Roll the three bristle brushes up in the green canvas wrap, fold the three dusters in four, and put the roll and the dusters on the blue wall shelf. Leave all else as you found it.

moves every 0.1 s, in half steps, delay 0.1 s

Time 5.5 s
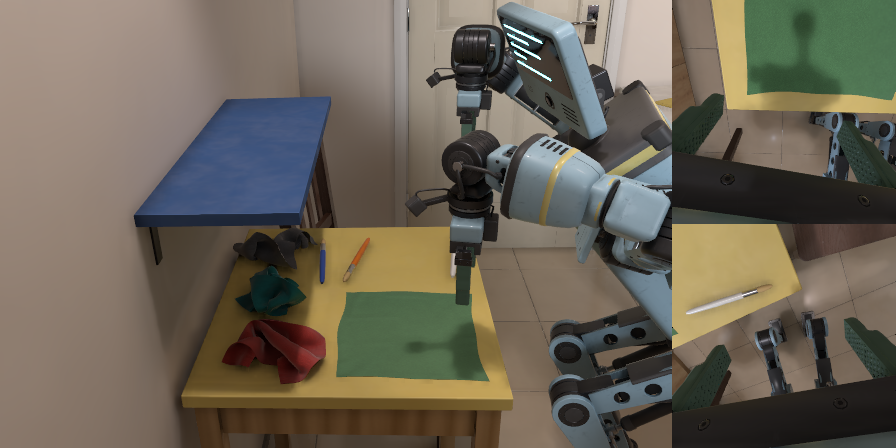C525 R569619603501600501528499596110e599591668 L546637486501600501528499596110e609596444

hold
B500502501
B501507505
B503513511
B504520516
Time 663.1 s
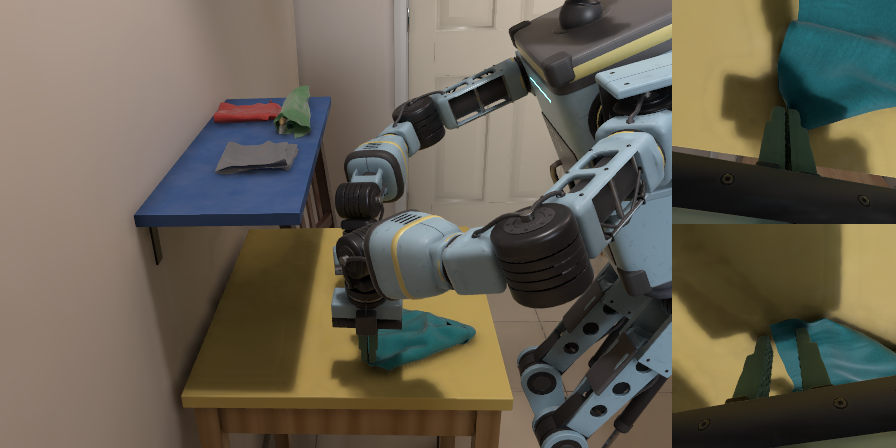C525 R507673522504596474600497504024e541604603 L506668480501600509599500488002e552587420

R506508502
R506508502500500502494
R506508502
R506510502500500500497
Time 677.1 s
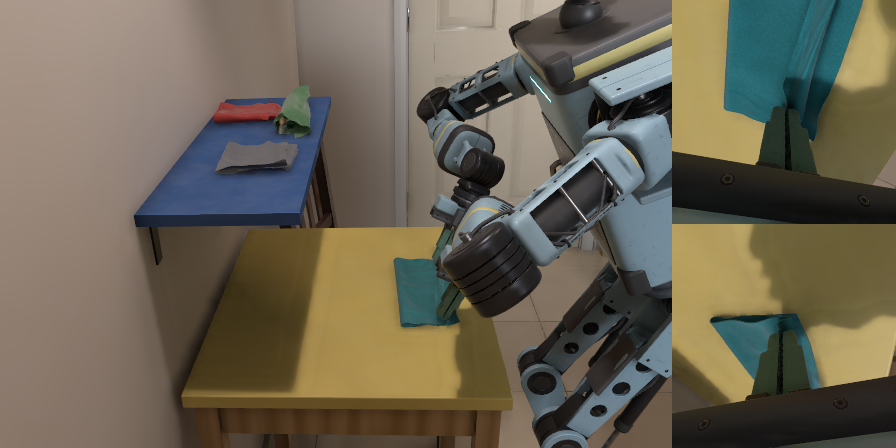C525 R548670565457588480590541488002e562613652 L542670514459591508591542494002e543601437

R492484502 L496484500500500498500
R486474503502500494500 L492474500500500494500
R482468501502498492500 L490468500500500492500
R478462501500498492500 L484462501498500492500
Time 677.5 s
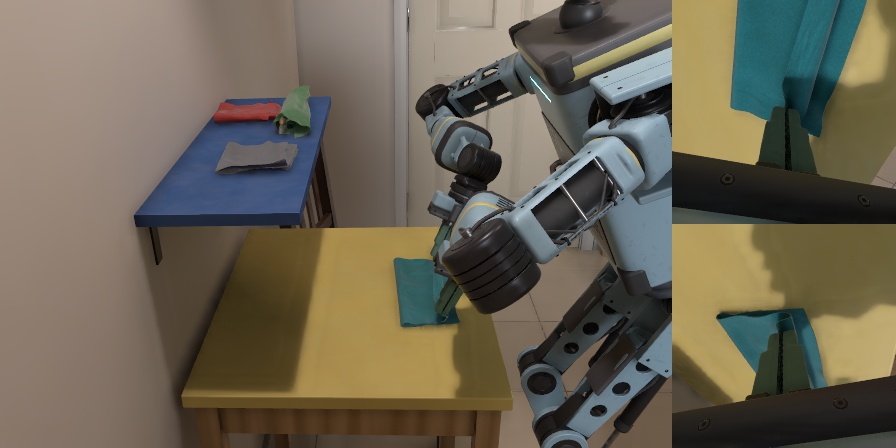C525 R546666566460589480592539488002e560609653 L541666514461592508592539494002e542597436

R474460503500500492500 L482462501498500490500
R472460503500500490500 L476460503500500490500e490458496
R470460503500498490500 L472458501500500492500
R466460503500498490500e484458505 L468458501500500492500
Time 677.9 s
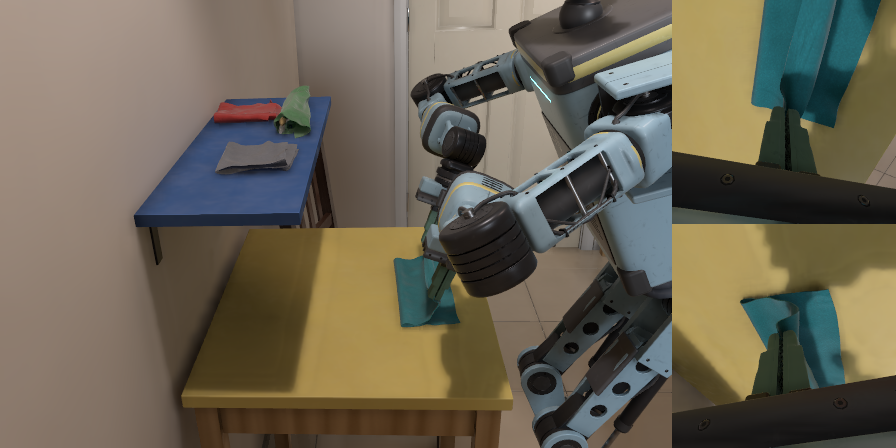C525 R541659566465591480594533489002e558604654 L537659514467594508594533494002e541592435

R466460501500498492500e484460505 L466462501500500490500
R464466501500500492500e488466502 L462466502498500492500
R462474504500500492500 L460474504498500492500
R458484504500500492500 L458486504500500492500
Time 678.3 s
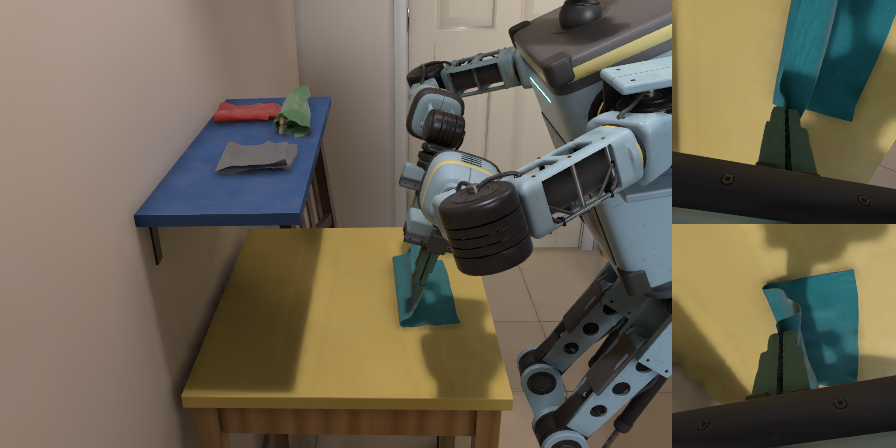C525 R534651566472593479596527490002e555596655 L530651514473596507596527494002e539584435

R456494504500498492500 L454494502500500492500
R452498504498498494500 L452500502500500494500
R450502504500500494500 L450502504500500494500
R450504504500500494500 L450502504500500494500
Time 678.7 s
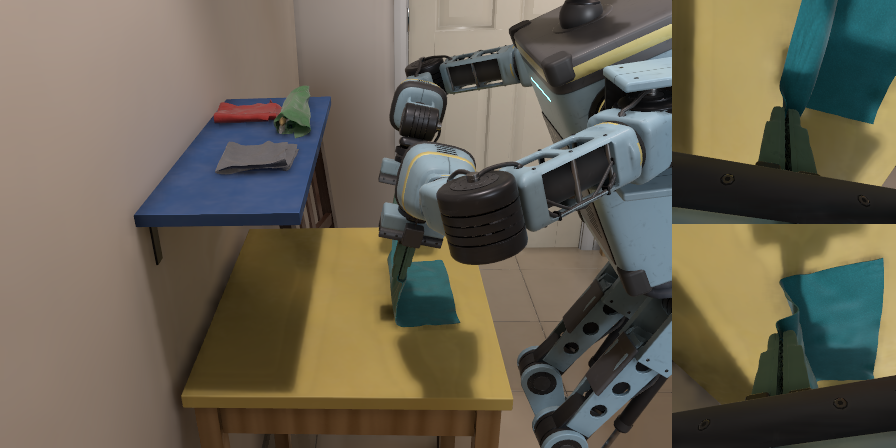C525 R523649567477595478597521490002e553592654 L519649515479598507598521493002e538581436

R452502504500500494500 L452502502500500494500
R454506506500500494500 L454506502500500494500
R456512504500498496500 L456512502498500496500
R458524504500498496500 L456522502498500496500e489504518
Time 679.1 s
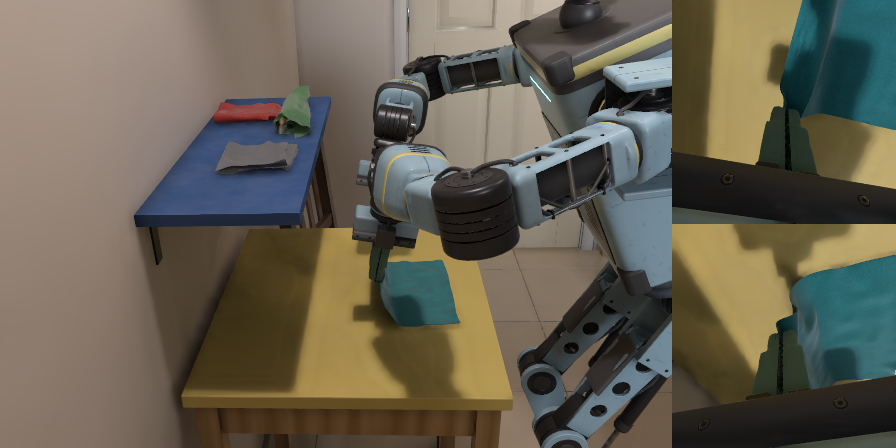C525 R513650568482596478598516490002e551592651 L509650516484598507598516493002e536582439

R458532506 L460530502e491506518
R460536506500500498500 L460534502500500498500
R464534503500500498500 L464534501500500498500
R472534503 L470534501
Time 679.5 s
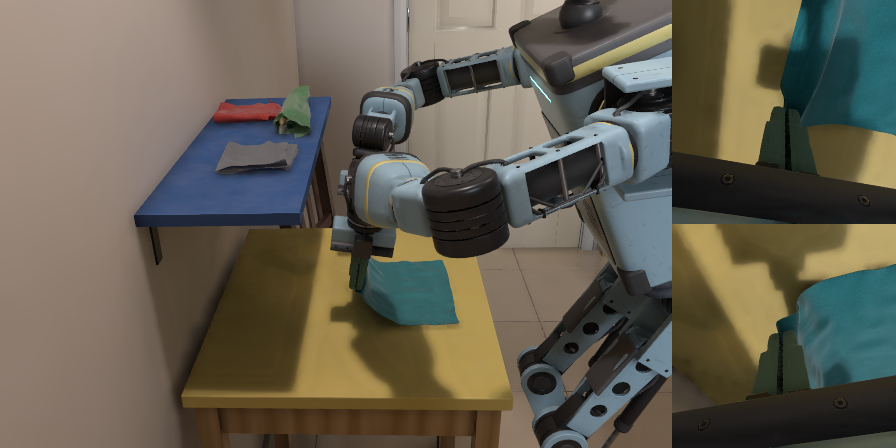C525 R504656569484596477599514491002e550595647 L500656517486599506599514493002e534584443

R476526503 L476528501
R482520503 L484522499
R488516502 L490516500
L494508500
